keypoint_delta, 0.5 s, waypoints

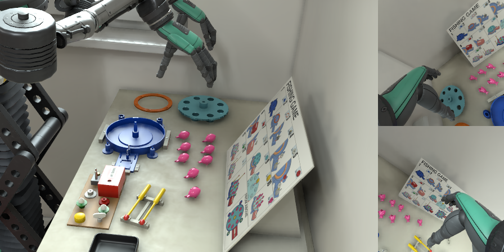R 16 445 983, 0 100 0, 99 0 -14, 96, tips 15 -12 123, 21 106 124, 4 106 125, -13 107 122, -28 104 102. L 33 494 1324, 0 100 0, -99 0 14, 96, tips 15 12 123, 21 -106 124, 4 -106 125, -13 -107 122, -28 -104 102. Base. Camera 1549, 3 51 86, 100 -5 0

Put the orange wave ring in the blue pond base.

R500500500 L500500500524500496477500503i495500500m501561458r502566462l506560486 B500500500
